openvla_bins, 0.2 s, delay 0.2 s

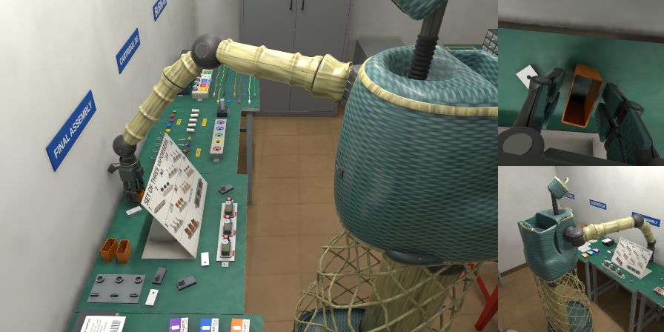R -466 109 1613, 0 80 60, 22 -58 78, 52. Base. Camera 1104, 0 -80 -60

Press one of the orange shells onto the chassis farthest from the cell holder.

128 128 128 128 128 128 38 128 128 128
